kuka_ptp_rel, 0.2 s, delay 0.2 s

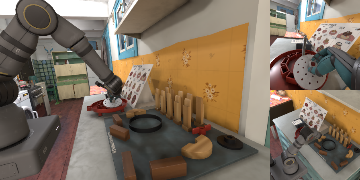R joints 16 36 29 112 77 41 -93, 443 249 87, -30 56 -77, 71 67 22, 19, tips 12 24 104, 19 55 105, 3 56 105. Torso joints 561. Base. Camera 353 -484 282, 29 93 -20, 95 -31 -8

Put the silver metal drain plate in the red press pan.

PTP_REL {A1 -4.34, A2 -5.84, A3 -3.22, A4 -2.28, A5 -9.97, A6 0.26, A7 14.14}
GRIP(4.3)
